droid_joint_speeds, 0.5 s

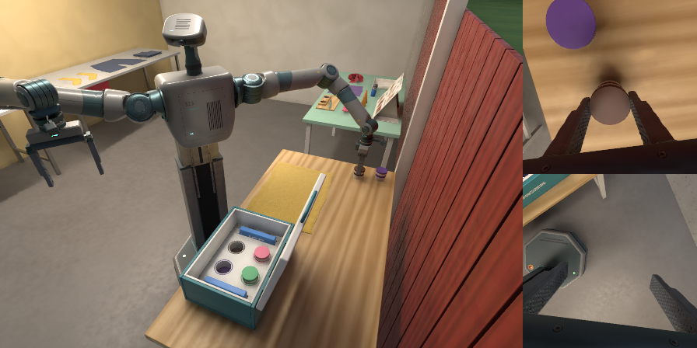R joints 28 107 -7 129 -64 97 -145, 329 -480 457, 0 0 -100, 0 -100 0, 128. L joints 74 96 -115 80 -79 50 -160, 293 787 55, 0 0 -100, 63 -77 0, 58. Torso joints 819. Base. Camera 1242 -291 974, -73 36 -58, 45 89 -1

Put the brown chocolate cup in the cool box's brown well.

[0.01, 0.00, -0.01, 0.00, 0.00, 0.00, 0.00, 0.00, 0.07, 0.16, 0.26, 0.16, -0.15, 0.31, 0.07, 0.62, 0.000, 0.000, 0.000, 0.000]
